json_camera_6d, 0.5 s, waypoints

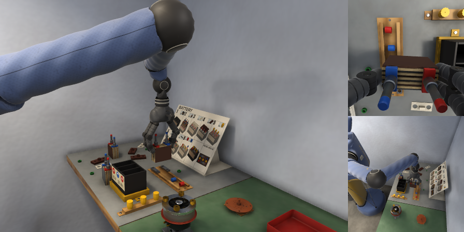R -51 128 1124, -1 97 22, -86 11 -49, 74, tips 0 -43 176, 15 53 178, -15 53 178. Base. Camera 558, 1 -97 -23
{"arm": {"position": [-0.051, 0.128, 1.124], "rotation": [0.505, 0.195, -0.841, -0.863, 0.108, -0.493], "gripper": 0.074, "thumb": [0.000, -0.043, 0.176], "index": [0.015, 0.053, 0.178], "middle": [-0.015, 0.053, 0.178]}, "base": [0.000, 0.000, 0.000]}

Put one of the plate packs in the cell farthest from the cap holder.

{"arm": {"position": [-0.211, 0.122, 1.095], "rotation": [0.549, 0.184, -0.815, -0.836, 0.098, -0.540], "gripper": 0.059, "thumb": [0.000, -0.009, 0.165], "index": [0.015, 0.022, 0.173], "middle": [-0.015, 0.022, 0.173]}, "base": [0.000, 0.000, 0.000]}
